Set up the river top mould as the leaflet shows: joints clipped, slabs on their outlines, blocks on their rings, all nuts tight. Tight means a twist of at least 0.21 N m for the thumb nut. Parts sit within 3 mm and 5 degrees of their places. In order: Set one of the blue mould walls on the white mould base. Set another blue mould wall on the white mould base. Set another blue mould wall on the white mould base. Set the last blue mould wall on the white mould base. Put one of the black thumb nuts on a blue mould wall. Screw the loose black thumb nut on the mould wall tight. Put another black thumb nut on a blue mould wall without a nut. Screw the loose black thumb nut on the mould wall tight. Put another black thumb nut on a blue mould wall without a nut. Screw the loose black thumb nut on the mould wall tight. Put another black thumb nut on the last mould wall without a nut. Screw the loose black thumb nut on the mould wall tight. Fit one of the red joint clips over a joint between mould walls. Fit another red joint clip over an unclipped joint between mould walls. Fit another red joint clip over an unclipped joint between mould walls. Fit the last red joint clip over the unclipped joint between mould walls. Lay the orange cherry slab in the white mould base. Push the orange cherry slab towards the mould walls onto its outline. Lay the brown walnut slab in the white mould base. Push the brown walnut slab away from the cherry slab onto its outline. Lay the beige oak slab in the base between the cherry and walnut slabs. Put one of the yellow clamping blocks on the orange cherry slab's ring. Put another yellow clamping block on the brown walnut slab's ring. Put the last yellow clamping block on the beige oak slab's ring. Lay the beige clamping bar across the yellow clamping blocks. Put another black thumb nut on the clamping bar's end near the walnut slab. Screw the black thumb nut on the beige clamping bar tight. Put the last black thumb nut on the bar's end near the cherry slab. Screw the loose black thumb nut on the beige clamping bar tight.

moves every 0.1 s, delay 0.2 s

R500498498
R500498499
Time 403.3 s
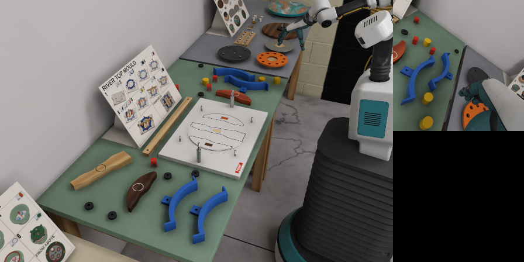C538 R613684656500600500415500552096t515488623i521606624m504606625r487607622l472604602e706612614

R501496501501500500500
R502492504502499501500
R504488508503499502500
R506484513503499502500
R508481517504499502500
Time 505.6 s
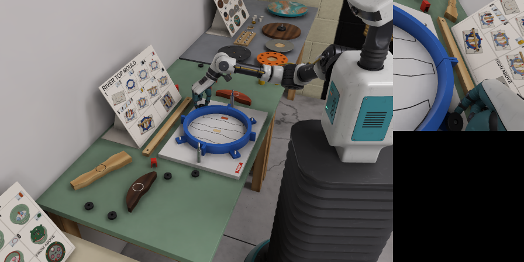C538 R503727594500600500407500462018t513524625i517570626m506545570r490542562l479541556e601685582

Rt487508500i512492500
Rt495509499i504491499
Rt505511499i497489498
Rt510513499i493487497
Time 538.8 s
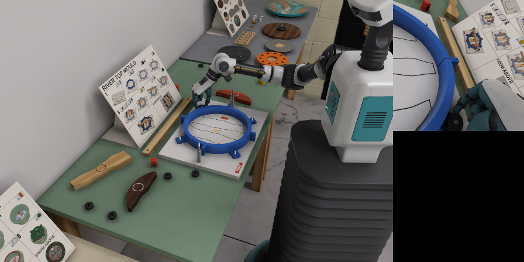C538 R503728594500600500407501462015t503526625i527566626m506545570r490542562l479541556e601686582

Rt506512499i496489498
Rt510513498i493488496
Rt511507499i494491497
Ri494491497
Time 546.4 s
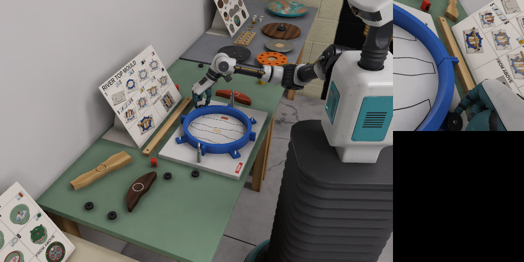C538 R503728594500600500407501462018t513524625i517569626m506545570r490542562l479541556e601686582

Rt492509500i508492499
Rt501511499i499490498
Rt509513499i494488497
Rt510512498i493488496
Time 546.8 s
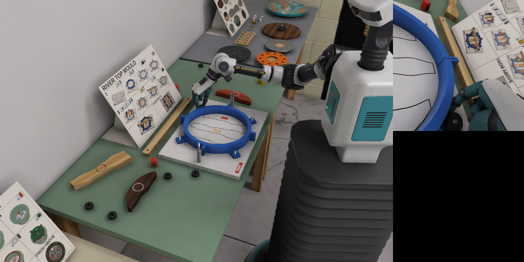C538 R503728594500600500407501462007t498531625i531562626m506545570r490542562l479541556e601686582

Rt511507499i494491497
Rt511506499
Rt512506499i494491497
Rt513507498i493491496
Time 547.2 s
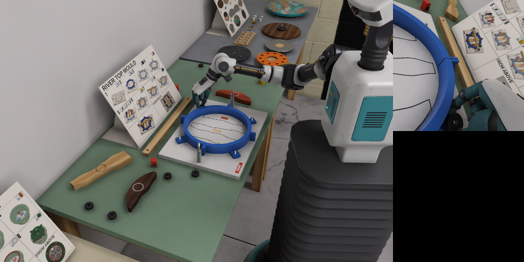C538 R503728594500600500407500462003t501534624i528560626m506545570r490542562l479541556e601686582

Rt514508498i493491496
Rt515509498i493491496
Rt516510498i494490497
Ri495490497
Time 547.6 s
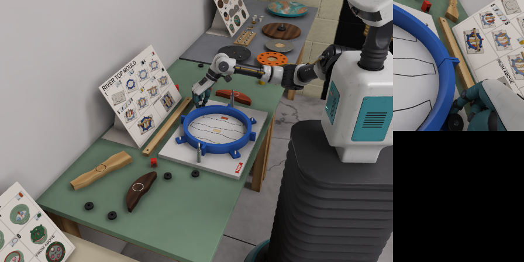C538 R503728593500600500408500462007t502531623i523562626m506545570r490542562l479541556e601686581

Rt516511497
R501498501t512508498i498492497
Rt511500500i498500499
Rt510494501i497506500
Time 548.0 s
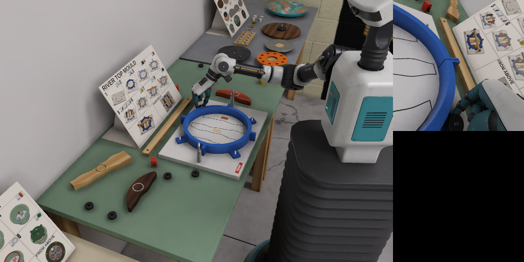C538 R503728593500600500408500461010t505529624i518564626m506545570r490542562l479541556e601686581

hold
hold
hold
hold
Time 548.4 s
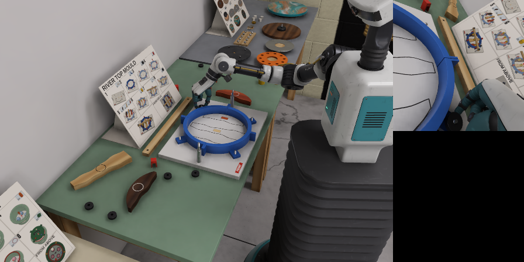C538 R503728594500600500407500462018t514524624i515569626m506545570r490542562l479541556e601686582

hold
Rm500500502r500499501l500500501
Ri500500499m500499504r500500502l500500502
Rr500500502
R500498498500497500500t500499500i500502500m500499503r500500502l500499501
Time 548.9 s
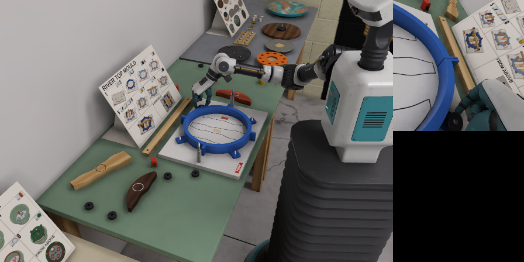C538 R503728594500600500407501462019t515523624i515570626m507545571r490541563l479540557e601686582

R500498498500490500500i500502500l500499501
R500498499500483500500r500499501
R501498499500476500500r500499501
R501498499500475501500
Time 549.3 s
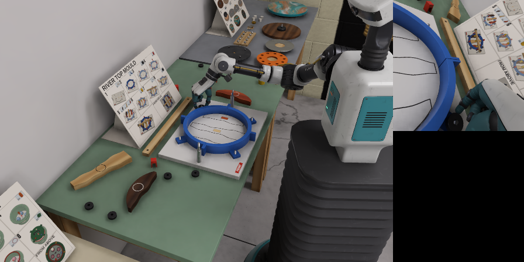C538 R503728594500600500411501455020t514522624i515572625m507543574r490541565l478540559e598685581

R500498498499478501500
R500498498499485500500
R501497498500492500500
hold
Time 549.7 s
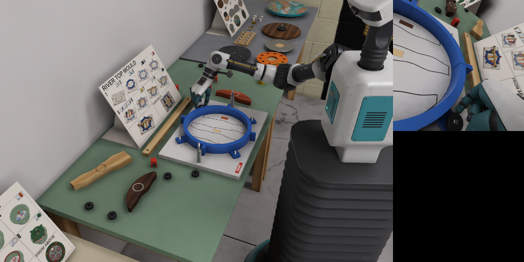C538 R503728594500600499430499428020t514522624i515572625m507543574r490540566l478539559e590684579

hold
hold
hold
hold
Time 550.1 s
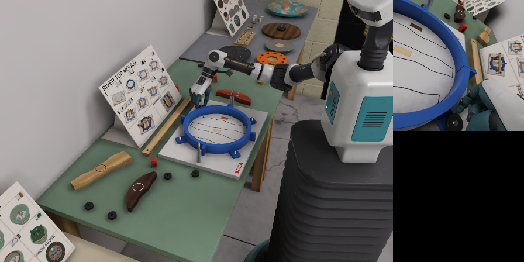C538 R503728594500600500432500427020t514522624i515572625m507543574r490540566l478539559e589684579

Rt500505500i500496500
hold
Rt500505500i500496500
Rt501500500i500495500
hold
Ri500495500
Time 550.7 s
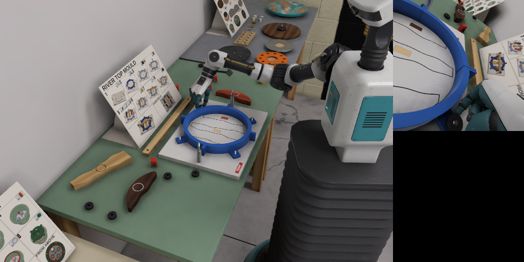C538 R503728594500600500432500427015t515526625i515568625m507543574r490540566l478539559e589684579

Rt501511498i501491498m500500499r500500499
Rt502523493i503481493m500500497r500500497l501500498
Rt503533488i505472488
Rm500500497r500500497l501501497
R501498499500502500500i505472488m500500497r500500497
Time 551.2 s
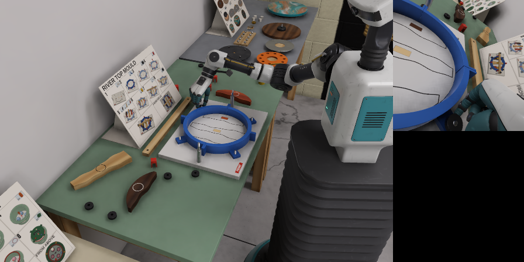C538 R503728594500600500432500427012t515527624i515564625m507543572r490540564l479539558e589684579

R501498499500508500500m500500497l500500498
R501498499500512500500m500500497r500500497l500500498
R501498500500515500500
R501498500500516500500t506531488m500500497r500501497l500501498
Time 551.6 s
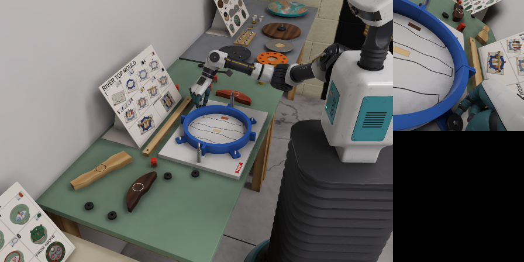C538 R503728593500600500427500431011t513528624i515564625m507544569r490540561l479540555e592684580

R501498500501516500500
R500498500501516500500t509531488m500500497r500501498l500501498
R500498501500517500500
R500498501500515500500t513531488m500501498r500501498l500501498
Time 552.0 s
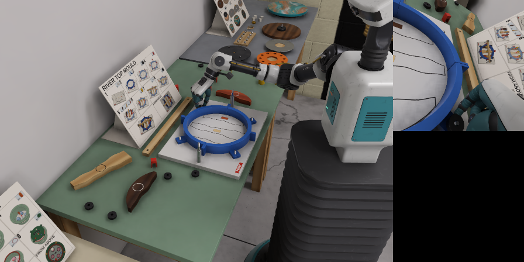C538 R503728593500600500414500449011t508528624i515564625m507544565r490541558l478541553e598685581

R500498502501511500500
R500498502501508500500t516531488m500501499r500501499
R501498501501507500500
R501498502501506500500
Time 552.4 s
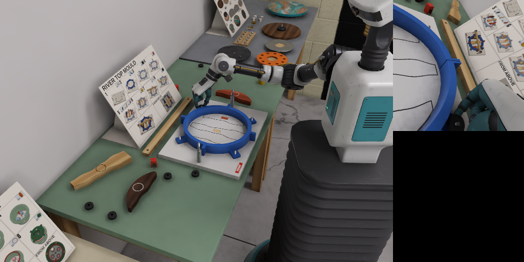C538 R503728593500600499407500463011t507528624i515564625m507545563r490542556l478542551e601686582

R501498502501506500500t517532488r499501500
R501498499500499500500
hold
Rt518532487
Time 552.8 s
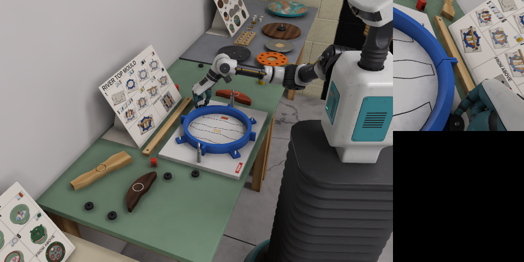C538 R503728593500600500405500468011t507528624i515564625m507545563r490542556l478542551e602686582

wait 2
Rt512520494i503483494
R501497499t502503499i500497499
Rt500498500i500502500
R501495499t500496500i499503500
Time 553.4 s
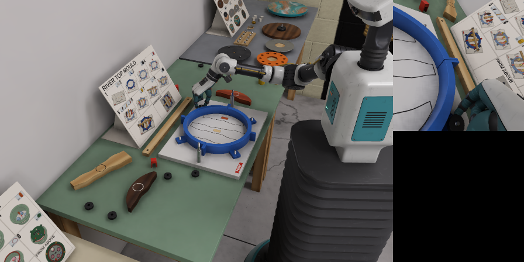C538 R503728593500600500407500464012t508528624i516564625m507545563r490543556l478542551e602686582

R501487499t502492500i499507500m500500502r500499501l500499501
R500479499t506493500i500507500m500499505r501497503
R500472499501500500500t505497501m500500506r500498506l500499504
R500471499t504501501i500501500m499500506r500500505l501497504
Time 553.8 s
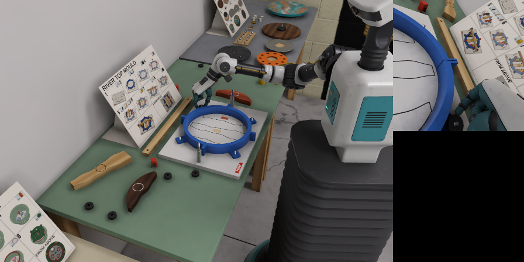C538 R503724593500600500406500465023t510520624i515572625m507544565r490541557l478541552e602684583

R501479499t502502500i500499500m499500506r500500504l501498506
Rt502501500l501499504
Rm500500502r500500502
Rt501500500m500500502r500500502l500500502
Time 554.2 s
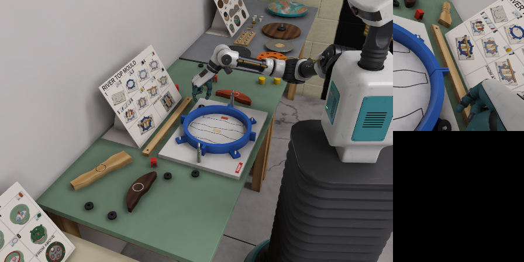C538 R503717593500600500406500465022t514521624i515573625m506544573r490540563l478539558e602680586

Rr500500502
Rr500500502
hold
R500499498
hold
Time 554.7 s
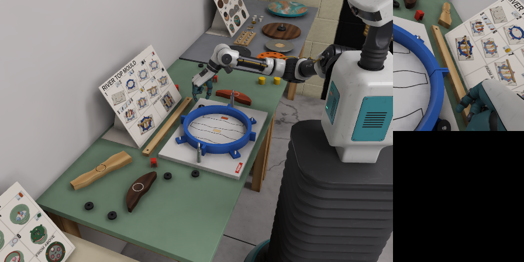C538 R503717593500600500406500465022t515521624i515573625m506544574r490540566l478539560e602680586

hold
hold
R500488499t500497500i500503500
R500477500500501500500
R496464502500504500500
